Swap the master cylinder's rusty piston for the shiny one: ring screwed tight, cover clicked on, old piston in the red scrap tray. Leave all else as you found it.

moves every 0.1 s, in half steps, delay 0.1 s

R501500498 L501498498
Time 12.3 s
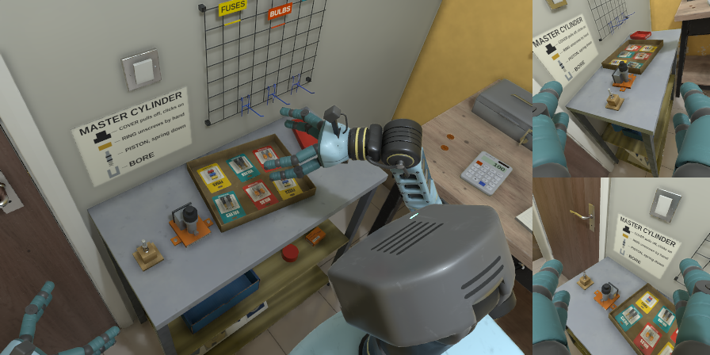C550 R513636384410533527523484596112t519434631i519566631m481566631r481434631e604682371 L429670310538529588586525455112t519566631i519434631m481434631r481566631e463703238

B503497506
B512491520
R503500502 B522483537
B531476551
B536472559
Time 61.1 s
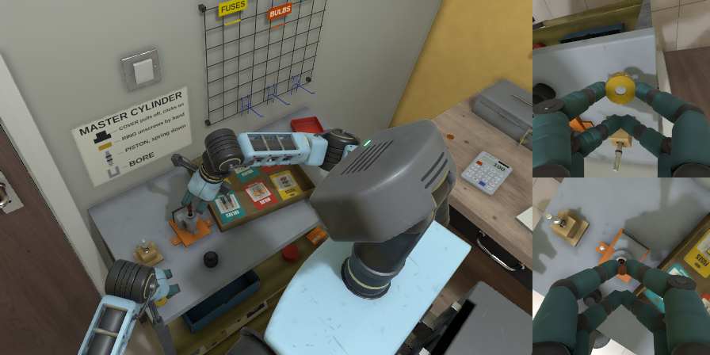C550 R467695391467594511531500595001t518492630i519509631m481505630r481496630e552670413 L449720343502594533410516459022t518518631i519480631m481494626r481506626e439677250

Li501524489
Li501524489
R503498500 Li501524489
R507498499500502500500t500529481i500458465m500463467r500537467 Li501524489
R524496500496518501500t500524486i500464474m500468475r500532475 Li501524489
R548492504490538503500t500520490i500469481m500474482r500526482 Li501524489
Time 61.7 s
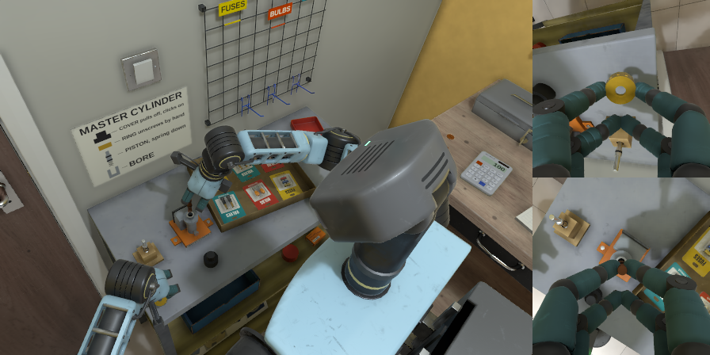C550 R468694391468594511531500595001t518492630i519509631m481505630r481496630e552669413 L449720344502594533410516459022t518518631i519480631m481494626r481506626e439677250

R583488508484570506500t500517491i500473484m500477485r500523485e557508517 Li501524489
R610484514479594510500t500515493i500475487m500480488r500520488e583488532 Li501524489
R626484521475614514500t500514493i500477488m500482489r500518489e602468539 Li501524489
R627486531473622515500t500513494i500479489m500483490r500517490e608468534 Li501524489
R621492546472626516500m500485491r500515491 Li501524489
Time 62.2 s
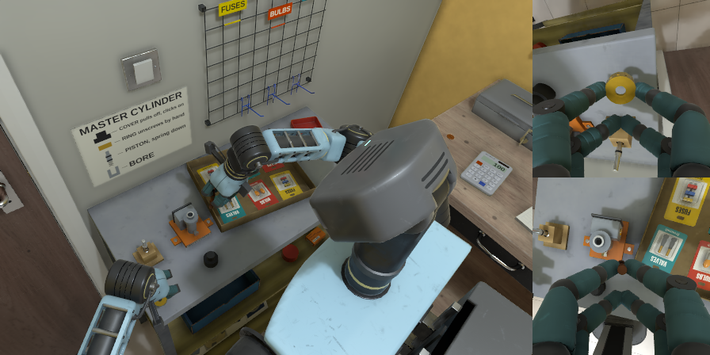C550 R483692393469594516571512569002t518492630i519510631m481505630r481495630e564668418 L449720343502594533410517459022t518518631i519480631m481494626r481506626e439676250

R613498561472628519500t500512495i500480490m500485492r500515492 Li501524489
R603504578474630522500t500511495i500481491m500486492r500514492 Li501524489
R595510593475630524500m500486493r500514493 Li501524489
R587516608477628525500i500482491 Li501524489
R580522621478626529500 Li501524489
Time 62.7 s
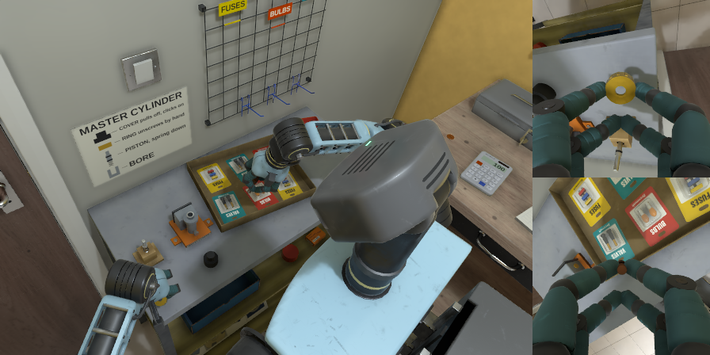C550 R506692406473593524594532484003t518491631i519510631m481505630r481495630e588665419 L450720344502594533410516459022t518518631i519480631m481494626r481506626e439677250

R574526636480626533500t500511495m500487493r500513493 Li501524489
R571528645482626534500 Li501524489
R572530652483626536500 Li501524489
R573530653484626537500 Li501524489
R577530655485624541500 Li501524489
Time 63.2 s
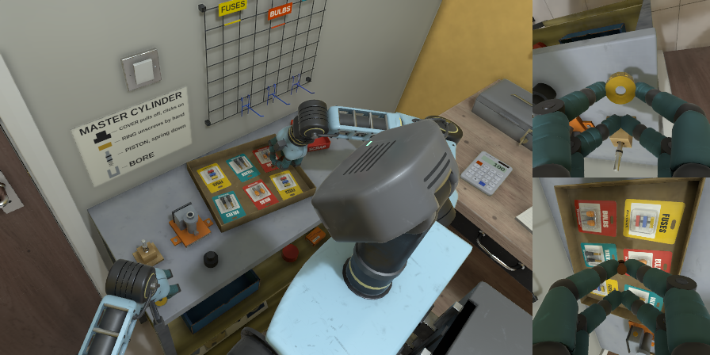C550 R521697434477592532536539415003t518491631i519510631m481506630r481495630e609657415 L450720344502594533410516459022t518518631i519480631m481494626r481506626e439677250

R581530657488624544500 Li501524489
R586532656489624546500 Li501524489
R589532653491622547500 Li501524489
R589532647490618550500 Li501524489
R587532639492612549500 Li501524489
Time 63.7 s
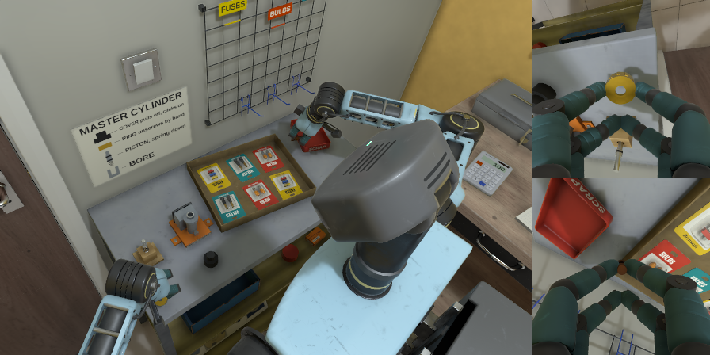C550 R537704467482589541446525420003t518491631i519510631m481506630r481495630e617651411 L450720344502594533410516459022t518518631i519480631m481494626r481506626e439677250

R575526612494594542500 Li501524489
R557520583496572532500 Li501524489
R536512548498544520500 Li501524489
Li501524489
Li501524489
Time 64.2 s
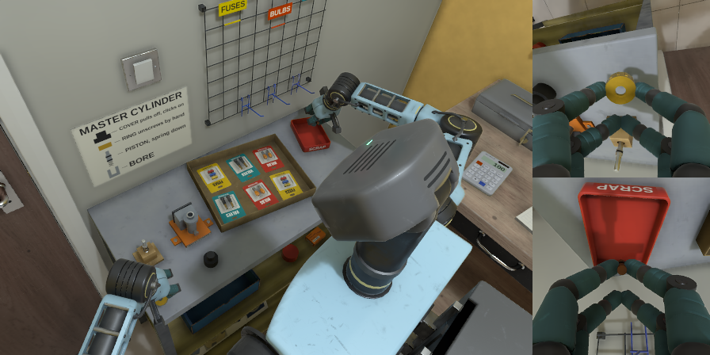C550 R552709489484587547406501467003t518491631i519510631m481506630r481495630e616653412 L450720344502594533410516459022t518518631i519480631m481494626r481506626e439677250

Li501524489
Li501524489
Li501524489
R500506500t500509497i500485494m500490495r500510495 Li501524489
R498518504502500499500t500507497i499487494m500492496r500508496
R497528508i499488495m500493497r500507497
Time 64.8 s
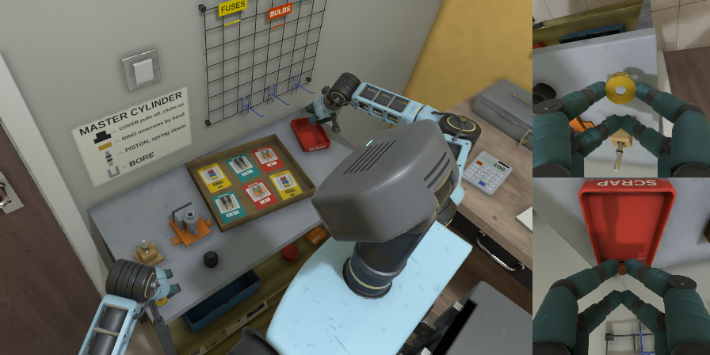C550 R552710490485587547405500470003t518491631i519510631m481506630r481494630e616653412 L450720344502594533410516459022t518518631i519480631m481494626r481506626e439677250

R493534511t500506497i499489495m500494497r500506497
R493536511t500506498i499490496
R496532511m500495498r500505498
R500528506t500506498i499491496
R502526496
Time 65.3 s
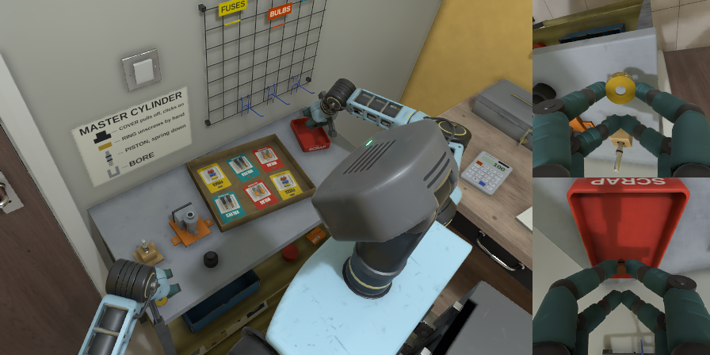C550 R551717493485587548405500470004t518490631i519510631m481506630r481494630e613659412 L450720344502594533410516459022t518518631i519480631m481494626r481506626e439677250

R504528486t500505498m500495498r500504498
R504532480i499491497m500496498
R506534482
R504532486i499492497
R503524492
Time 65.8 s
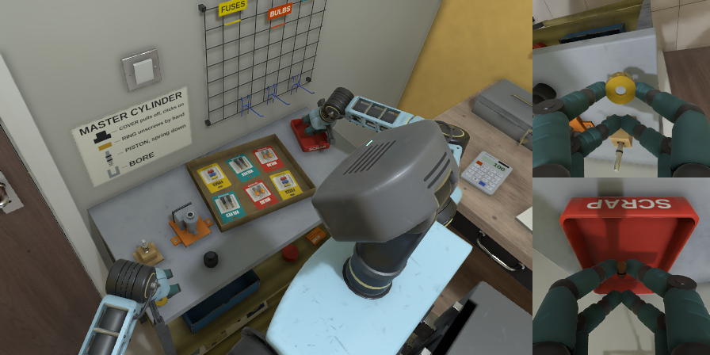C550 R552723491485587548405500470004t518490631i519511631m481506630r481494630e613660412 L450720344502594533410516459022t518518631i519480631m481494626r481506626e439677250

Ri499492496
R502504496i499492496
hold
hold
hold
